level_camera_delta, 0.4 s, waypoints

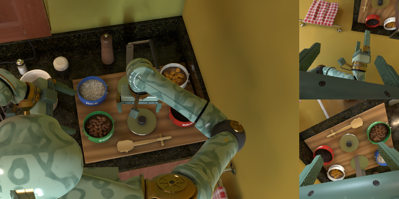R 26 1147 572, 0 100 0, -100 0 -3, 110. L -165 997 483, 71 70 5, -7 0 100, 110. Base. Camera 1489, 5 88 47, 100 -5 0

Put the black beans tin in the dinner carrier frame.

R500500500 L500500500 B515511520
